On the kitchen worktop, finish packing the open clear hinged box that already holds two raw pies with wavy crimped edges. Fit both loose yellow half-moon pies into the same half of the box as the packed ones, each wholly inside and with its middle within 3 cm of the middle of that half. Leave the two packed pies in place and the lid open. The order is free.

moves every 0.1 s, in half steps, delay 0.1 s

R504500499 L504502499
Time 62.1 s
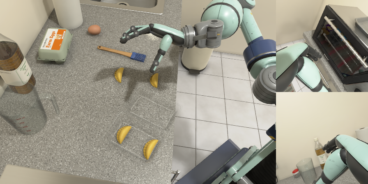C555 R506617365430545444429462559096t515488623i521606624m504606625r487607622e603625443 L559623215452558566554461574096t515512623i521394624m504394625r487393622e657643186

hold
Ri501500500r500489501
Ri502500500m501500500r500458494
Ri502500500m502500500r502437467
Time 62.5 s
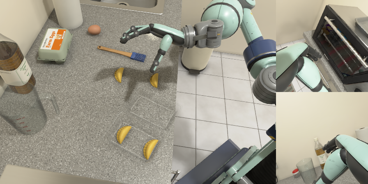C555 R506617365430545444429462559096t515488623i521606624m504606625r487604622e603625443 L559623215452558566554461574096t515512623i521394624m504394625r487393622e657643186

Rm502500500r503451448
Rr502480459
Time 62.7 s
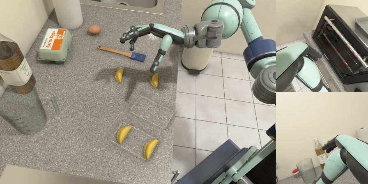C555 R506617365430545444429462559096t515488623i523605624m505606625r489549601e603625443 L559623215452558566554461574096t515512623i521394624m504394625r487393622e657643186

Rr501497481
Rr500499493
